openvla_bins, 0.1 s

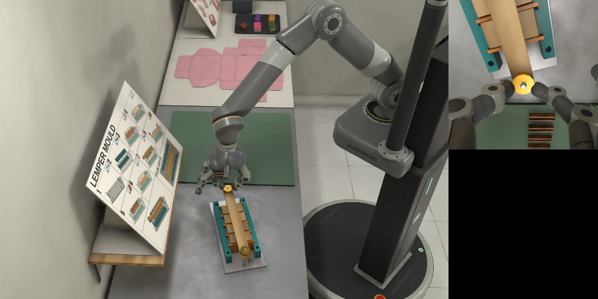R 13 117 1605, 2 73 68, -99 -6 9, 20, tips 0 -23 175, 30 95 176, 0 20 177, -30 95 177. Base. Camera 1269, -2 -74 -68

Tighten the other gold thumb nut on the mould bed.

128 126 129 128 128 127 9 128 128 128 128 128 128 128 128 128 128 128 128 128 128 128
